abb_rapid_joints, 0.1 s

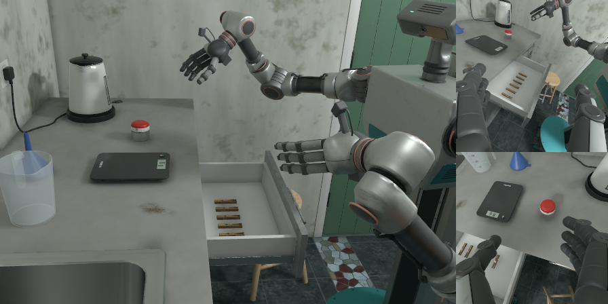R joints 64 54 -18 96 -115 93 -80, 648 -393 362, 72 17 -67, 20 -98 -4, 92, tips 0 -57 145, 23 53 146, 0 53 146, -23 53 146. L joints 49 45 -9 92 -62 89 -121, 527 255 390, 12 -95 -29, -96 -18 20, 126, tips 0 76 145, 23 -74 147, 0 -74 147, -23 -74 147. Torso joints 604. Base. Camera 920 964 736, -26 -87 -42, -96 26 4
T_ROB_R: MoveAbsJ [63.6,53.7,-17.8,95.7,-114.7,92.8,-80.3], vmax, fine, tool0;
T_ROB_R: g_MoveTo 92.2;
T_ROB_R: Set_thumb [0.0,-57.1,145.4];
T_ROB_R: Set_index [23.0,52.8,146.5];
T_ROB_R: Set_middle [0.0,52.8,146.5];
T_ROB_R: Set_ring [-23.0,52.8,146.5];
T_ROB_L: MoveAbsJ [49.3,44.6,-9.1,92.3,-62.3,89.3,-120.8], vmax, fine, tool0;
T_ROB_L: g_MoveTo 126.1;
T_ROB_L: Set_thumb [0.0,75.8,144.9];
T_ROB_L: Set_index [23.0,-74.1,146.5];
T_ROB_L: Set_middle [0.0,-74.1,146.5];
T_ROB_L: Set_ring [-23.0,-74.1,146.5];
Set_torso [604.4];
Set_base [0.0,0.0,0.0];

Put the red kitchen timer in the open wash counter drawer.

T_ROB_R: MoveAbsJ [70.7,46.8,-24.7,81.1,-121.8,95.3,-84.3], vmax, fine, tool0;
T_ROB_R: g_MoveTo 85.8;
T_ROB_R: Set_thumb [0.0,-55.1,144.4];
T_ROB_R: Set_index [23.0,51.8,146.5];
T_ROB_R: Set_middle [0.0,51.8,146.5];
T_ROB_R: Set_ring [-23.0,51.8,146.5];
T_ROB_L: MoveAbsJ [49.1,44.6,-9.0,92.3,-62.3,89.3,-120.9], vmax, fine, tool0;
Set_torso [605.3];
Set_base [0.0,0.1,0.0];
